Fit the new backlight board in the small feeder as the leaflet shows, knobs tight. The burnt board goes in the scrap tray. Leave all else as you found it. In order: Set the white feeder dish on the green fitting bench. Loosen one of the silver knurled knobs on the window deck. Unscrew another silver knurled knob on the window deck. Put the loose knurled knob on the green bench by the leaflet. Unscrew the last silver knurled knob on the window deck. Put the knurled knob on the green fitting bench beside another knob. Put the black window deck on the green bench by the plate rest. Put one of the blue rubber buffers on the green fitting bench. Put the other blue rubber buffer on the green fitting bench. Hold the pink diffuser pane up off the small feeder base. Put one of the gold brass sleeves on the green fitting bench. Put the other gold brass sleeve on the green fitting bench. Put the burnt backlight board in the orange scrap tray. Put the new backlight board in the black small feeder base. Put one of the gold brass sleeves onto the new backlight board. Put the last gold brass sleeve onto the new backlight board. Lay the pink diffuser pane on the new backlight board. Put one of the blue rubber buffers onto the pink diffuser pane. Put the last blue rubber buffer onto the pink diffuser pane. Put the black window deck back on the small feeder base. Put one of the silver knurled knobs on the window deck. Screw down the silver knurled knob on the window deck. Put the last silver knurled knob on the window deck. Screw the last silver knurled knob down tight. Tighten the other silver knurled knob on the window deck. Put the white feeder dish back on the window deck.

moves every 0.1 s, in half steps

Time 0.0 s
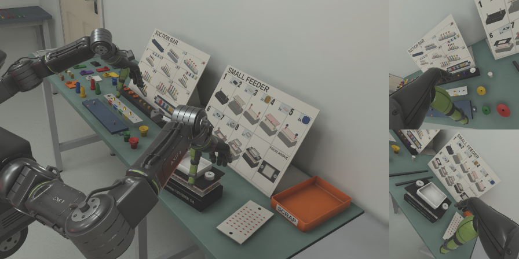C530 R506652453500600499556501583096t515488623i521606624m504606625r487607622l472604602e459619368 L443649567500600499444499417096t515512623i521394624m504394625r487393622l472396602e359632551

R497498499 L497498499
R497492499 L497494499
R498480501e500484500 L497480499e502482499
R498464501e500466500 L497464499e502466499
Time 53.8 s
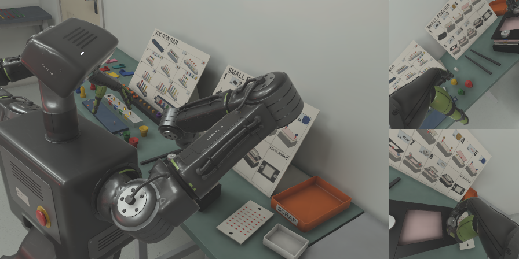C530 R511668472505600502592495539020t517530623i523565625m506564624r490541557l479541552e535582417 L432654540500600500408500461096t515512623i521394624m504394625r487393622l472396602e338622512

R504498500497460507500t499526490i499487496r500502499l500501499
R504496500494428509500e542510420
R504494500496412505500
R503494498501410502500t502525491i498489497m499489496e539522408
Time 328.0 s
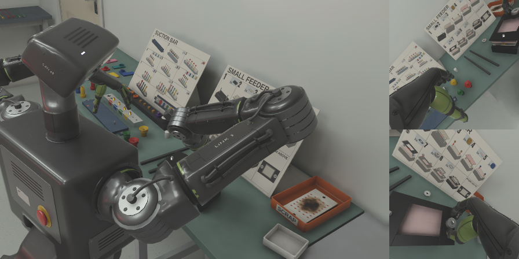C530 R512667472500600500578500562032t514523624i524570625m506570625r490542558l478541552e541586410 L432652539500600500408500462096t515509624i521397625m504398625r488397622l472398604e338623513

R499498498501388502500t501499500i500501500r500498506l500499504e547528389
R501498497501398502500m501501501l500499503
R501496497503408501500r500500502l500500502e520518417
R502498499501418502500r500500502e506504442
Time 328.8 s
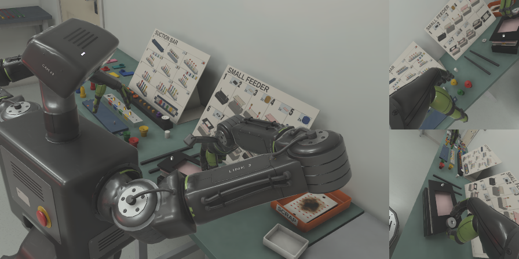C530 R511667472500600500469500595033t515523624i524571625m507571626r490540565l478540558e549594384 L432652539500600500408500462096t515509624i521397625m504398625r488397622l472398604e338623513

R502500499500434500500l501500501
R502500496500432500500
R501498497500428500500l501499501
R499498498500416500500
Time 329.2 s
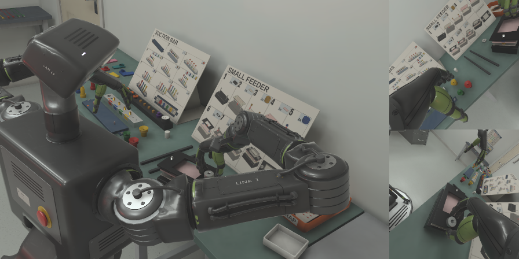C530 R512667472500600499426501567033t515523624i524571625m507571626r490540566l479539560e554607386 L432652539500600500408500462096t515509624i521397625m504398625r488397622l472398604e338623513

R499498498500404500500
R500498500503396501500e494528579
R500498500503390501500
R499500498502386499500e476512602
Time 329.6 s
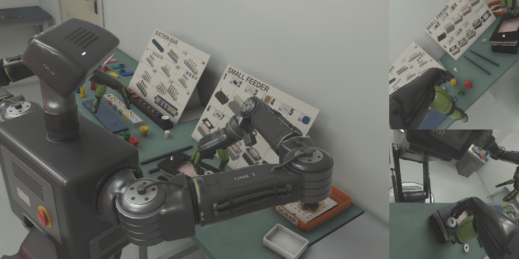C530 R512667472499600500400499496033t515523624i524571625m507571626r490540566l479539560e553614402 L432652539500600500408500462096t515509624i521397625m504398625r488397622l472398604e338623513

R499500498499386498500
R501500497501386497500e461498597
R501500497501394497500
R501498497500434496500
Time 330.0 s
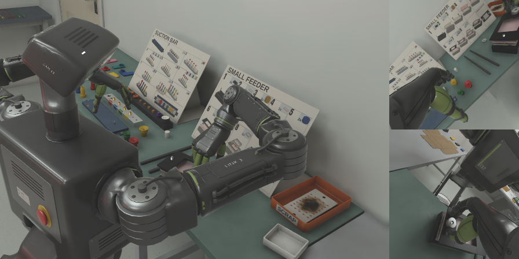C530 R512667472498600500428499431033t515523624i524571625m507571626r490540566l479539560e546615421 L432653539500600500408500462096t515509624i521397625m504398625r488397622l472398604e338623513

R502498499500476496500
hold
R502500496
R501500497500500500500t500505500i500495500m500494500
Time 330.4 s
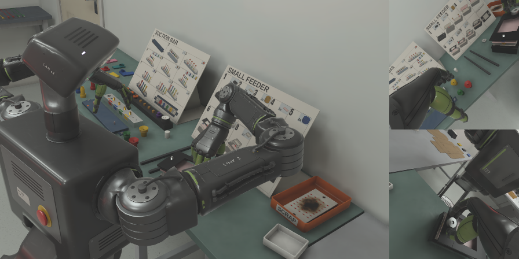C530 R512667472500600500435500424033t515523624i524570625m507571626r490540566l479539560e545615423 L432652539500600500408500462096t515509624i521397625m504398625r488397622l472398604e338623513

R501498497500502500500
R501498497500504500500i500495500m500494500
R501498497500506500500t500504500i500496500m500499499
R501498497500512500500t500504499i500498499m500496498l500500499
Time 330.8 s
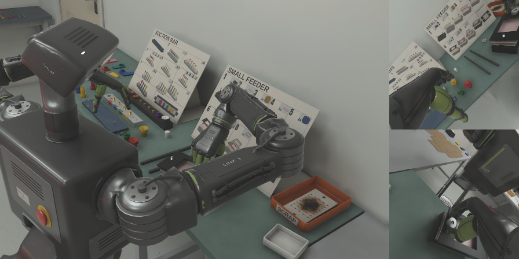C530 R512667472500600499433499426023t515528624i524565626m507566626r490540566l479539560e545615423 L432652539500600500408500461096t515509624i521397625m504398625r488397622l472398604e338623513

R501498497500530500500t501513496i499495498m499492496r500500497l500500498e511498479
R501498497500552500500t502520493i498491497m499488495l501500497
R501498497500572500500t503520493i498491497r500500497e524494448
R501498497500586500500i499490497m500488496r500500497l501500497
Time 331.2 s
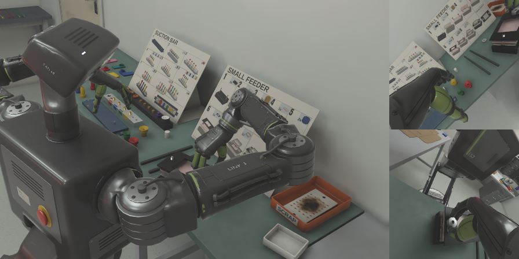C530 R512668472500600499408500461020t515530623i523564625m506565625r490540563l479539557e548615416 L432653539500600500408500462096t515509624i521397625m504398625r488397622l472398604e338623513

R499496498502592499500t502521493i499489497r500500497
R501496497503592501500t503523492i498487496m500486495r500500497l500500498e524490417
R501496497501592502500t503527490i498486496m499485494r500500497l500500498
R502498499501592502500t502522492i498489496m499487495l500500498
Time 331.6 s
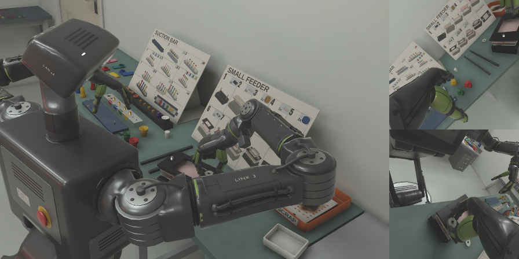C530 R512667472500600499404500528019t515530624i524563625m506564625r490540559l479539554e553613399 L432652539500600500408500462096t515509624i521397625m504398625r488397622l472398604e338623513

R502498499500592500500t503523492r500501497l500501498e507478428
R502498499500592500500t502518494i498492497m500490496
R502498499502584499500i498491497l500501499e493452450
R503498501502576499500r499501499l500501499e486438469
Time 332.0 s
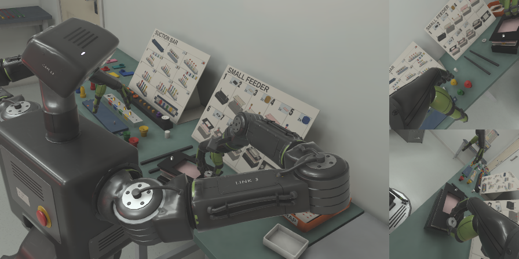C530 R512667472500600500440500580020t516530624i524564625m506564625r490541557l479540552e554606385 L432652539500600500408500462096t515509624i521397625m504398625r488397622l472398604e338623513

R503498501500570500500
R502498499500566500500
R502500499500562500500r500502499l500501499e490474499
R502500499500566500500t500512497i499494499m499493498e503510508
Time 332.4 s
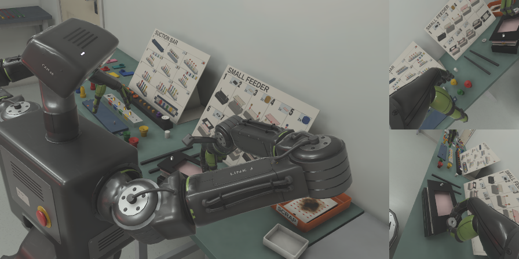C530 R511667472500600500483500599020t516530624i524564625m507564625r490542556l478541551e550596383 L431653539500600500408500462096t515509624i521397625m504398625r488397622l472398604e338623513

R503500498500574500500e510528520
R504498500500580500500t500515495i498492498m500492497
R504500500500586500500t500517494i498491497m500491496
R503500501500592500500t500519494i498489497m500489496
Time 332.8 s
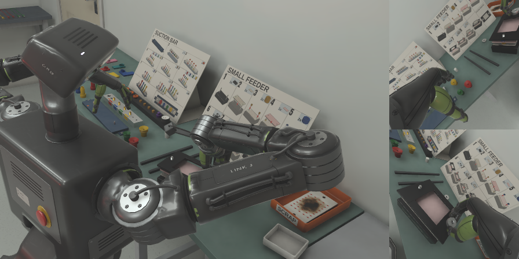C530 R511667472500600500542500591020t516529624i524564625m506564625r490543556l478542551e551598391 L431652539500600500408500461096t515509624i521397625m504398625r488397622l472398604e338623513

R504500500500594500500
R503500498500594500500t501523492i498488496m499488496e466476596
R503500498500594500500t502522493i498490497m499490497
R503500498498594501500t501520494i498491497m500491497
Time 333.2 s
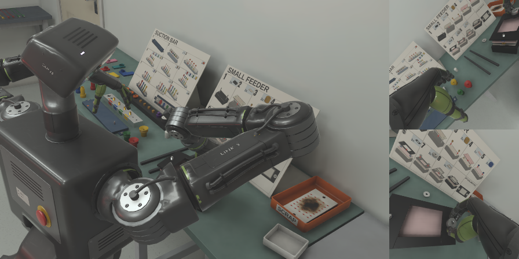C530 R511667472500600501590500543020t515528624i524563625m506563626r490543556l478542551e545594411 L431652539500600500408500461096t515509624i521397625m504398625r488397622l472398604e338623513

R503500498498594501500t501516495i499493498m500493497e458494577
R502500496497592499500i499494498e450480568
R502500496497592499500t501514497i499495499m500495499e444466558
R501500497498594501500t501513497i499496499m500496499e448470549
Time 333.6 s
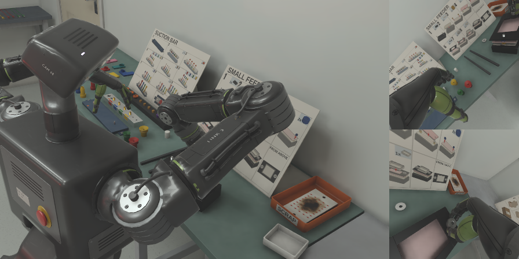C530 R512667472501600500597499476020t514528624i524562625m506563626r490543556l478542551e535591425 L432652539500600500408500462096t515509624i521397625m504398625r488397622l472398604e338623513

R501500497499594503500
R501500497499584503500t501512497e474498530
R501500497500550500500t501510498i499497499
R501500497500518500500t501509498m500496499
